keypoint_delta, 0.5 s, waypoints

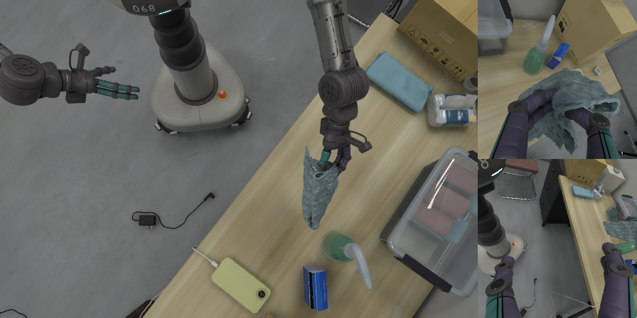R -240 670 258, 71 66 24, 62 -43 -65, 83, tips 0 -50 96, 8 49 97, -8 49 97. L 163 704 87, 2 68 -73, -84 -38 -39, 0, tips 0 5 94, 8 -4 95, -8 -5 96. Camera 1755, -2 99 16, 100 2 0

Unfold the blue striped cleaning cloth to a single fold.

R500500500 L469497444453473488437488492t500488493i500508496m500509496
